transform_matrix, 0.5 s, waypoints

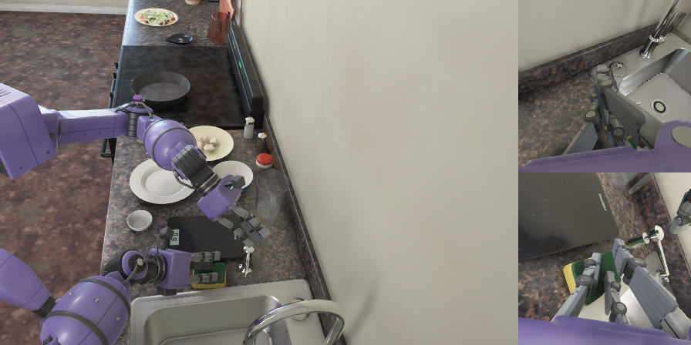R 572 243 45, 46 66 -60, 86 -15 49, 13. L 668 315 141, 81 -12 -57, 6 -96 28, 0. Camera 800 -252 906, -18 70 -68, 93 35 10
right matrix: -0.233 0.858 0.458 0.572 0.736 -0.152 0.659 0.243 0.635 0.491 -0.596 0.045; gripper: 0.013
left matrix: 0.583 0.056 0.810 0.668 0.259 -0.958 -0.120 0.315 0.770 0.280 -0.574 0.141; gripper: 0.000

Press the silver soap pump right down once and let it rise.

right matrix: -0.225 0.861 0.456 0.572 0.738 -0.155 0.656 0.243 0.636 0.485 -0.601 0.039; gripper: 0.014
left matrix: 0.584 0.056 0.810 0.668 0.260 -0.958 -0.121 0.315 0.769 0.281 -0.574 0.125; gripper: 0.002
